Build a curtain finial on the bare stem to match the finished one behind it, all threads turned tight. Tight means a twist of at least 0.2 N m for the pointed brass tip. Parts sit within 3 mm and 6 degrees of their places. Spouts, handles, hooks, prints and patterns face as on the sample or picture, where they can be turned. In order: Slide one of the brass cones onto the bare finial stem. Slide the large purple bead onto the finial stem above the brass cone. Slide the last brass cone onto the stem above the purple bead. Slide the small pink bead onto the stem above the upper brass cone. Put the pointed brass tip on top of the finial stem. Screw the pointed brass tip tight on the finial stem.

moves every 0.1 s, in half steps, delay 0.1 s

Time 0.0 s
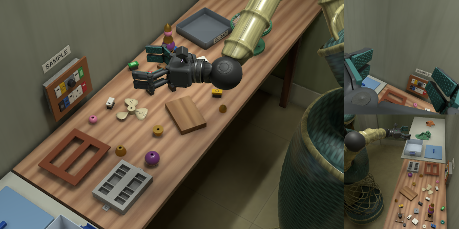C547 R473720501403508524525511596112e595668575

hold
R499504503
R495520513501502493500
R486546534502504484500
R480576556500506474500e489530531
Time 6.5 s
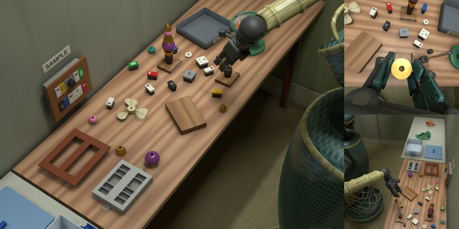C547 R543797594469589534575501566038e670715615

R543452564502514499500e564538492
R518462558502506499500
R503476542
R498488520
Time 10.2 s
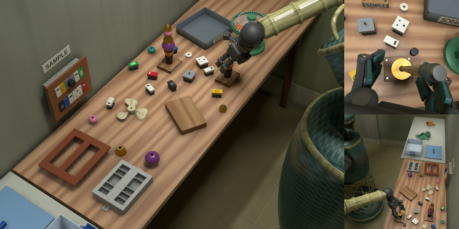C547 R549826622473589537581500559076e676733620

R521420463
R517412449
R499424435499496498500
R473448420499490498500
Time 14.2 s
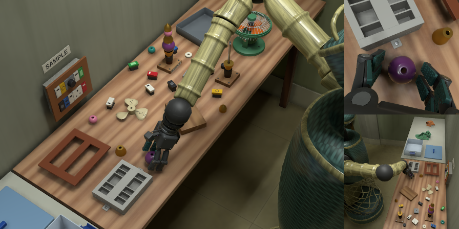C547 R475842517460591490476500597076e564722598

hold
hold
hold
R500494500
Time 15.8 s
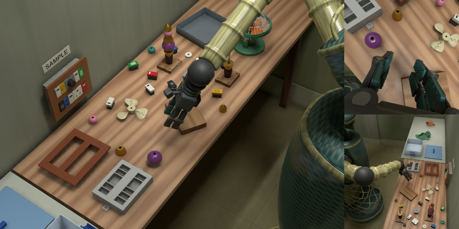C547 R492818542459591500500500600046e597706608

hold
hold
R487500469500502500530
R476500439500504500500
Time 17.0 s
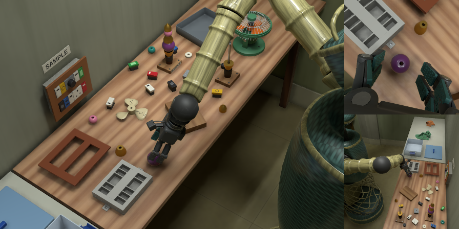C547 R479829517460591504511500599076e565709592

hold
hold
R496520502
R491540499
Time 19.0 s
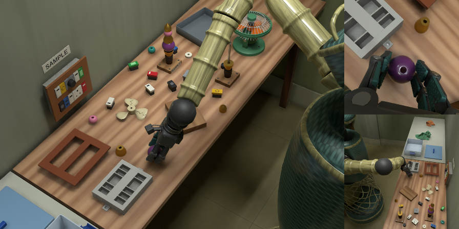C547 R478832518459591505511500599052e563713593

R550440570500514500500e590466542
R552456580500518500500
R554468586500520500500
R553472588502524499500
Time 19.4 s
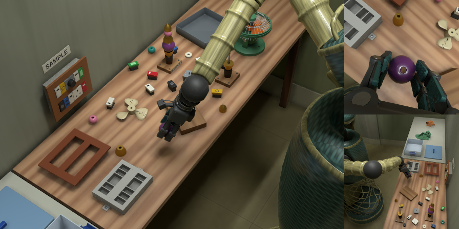C547 R489820534459591508522501598052e582705601

R554476590501526497500
R556478589501526497500
R557476589500526500500
R559474588500528500500
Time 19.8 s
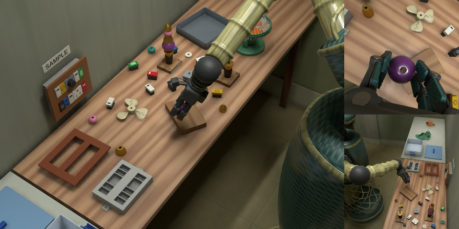C547 R501815554462591516539500592052e603702608

R562472584502528499500
R561470583502528499500e599504519
R564468579502528499500e600508516
R568466578501526497500
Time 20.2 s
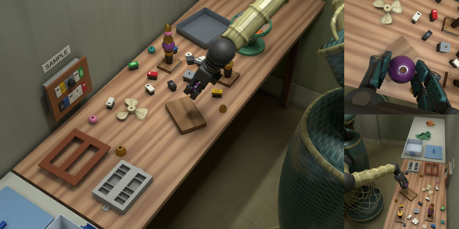C547 R515809572466591523558501582052e625702613

R567462576501526497500
R568458573502526499500
R569456570502524499500
R569456570501522497500
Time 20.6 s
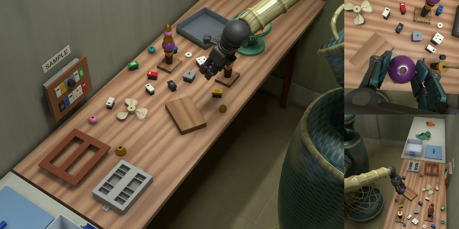C547 R531800588471591529572501570052e649705615

R567456571501520497500e600536499
R562454569502518499500
R550460566502512499500
R532470554
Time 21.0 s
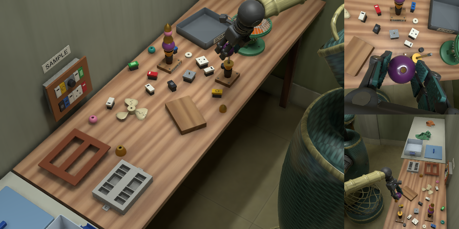C547 R545790603475591533580501559052e671713614

R515484530
hold
hold
hold
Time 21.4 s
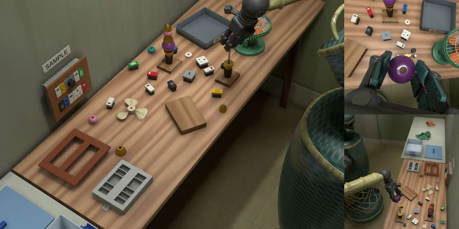C547 R548788609476591533581500559052e679717613

hold
R499498524
R500498546
R501504554
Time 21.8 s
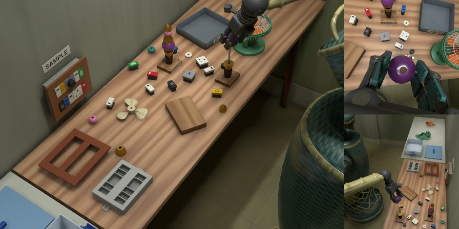C547 R548788612476591533581500559052e679717613

R502508549
R501512532
R500516515
R500518504
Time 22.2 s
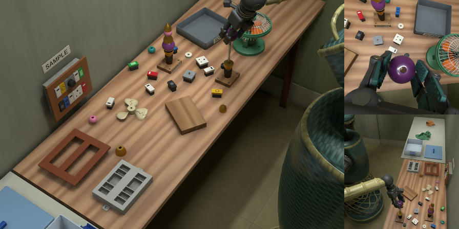C547 R549790622476591533581500559052e681721614

R500520500
R499532498
R499548498
R499564498
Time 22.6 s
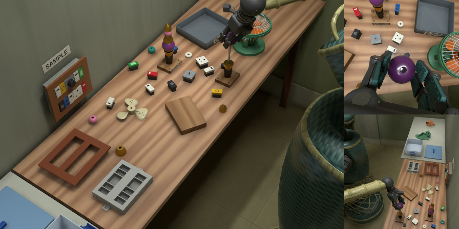C547 R548797622476591533581500559052e680722615

R500574500
R500576500
R499572498
R499552498
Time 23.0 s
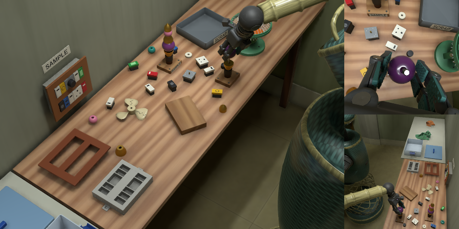C547 R549813622476591534581500559052e677726617

R499528498
R499508498
hold
hold
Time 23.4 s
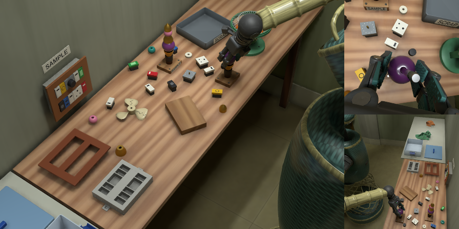C547 R549819622476591533581500559051e675728618

hold
hold
R499496498
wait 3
R499498498500500500520
hold
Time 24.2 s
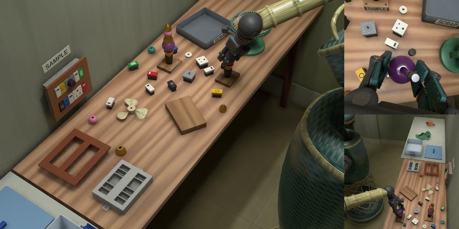C547 R549819622476591533581500559051e675727618

hold
R499500498
R503482492
R512450482e527504493
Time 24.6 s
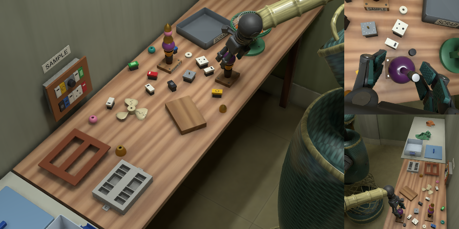C547 R548819622476591533581500559072e675727618

R517426469
R514416457
R490424446500498500500
R460444432499496498500
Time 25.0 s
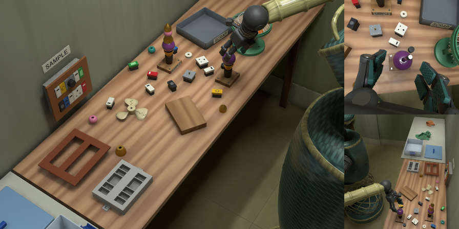C547 R551805616476591533581500559072e681726616

R439466424499492498500
R428482422500486500500
R425490426500482500500
R424496428500480500500
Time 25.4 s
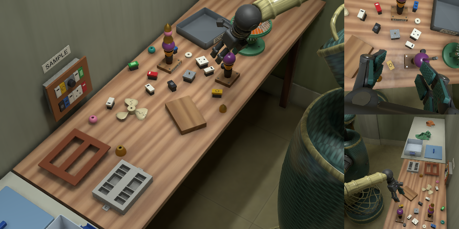C547 R539796600474591532577499564072e666711615

R421502427498478501500
R419504428499478503500e406474494
R419506432499476503500
R419510432499476503500
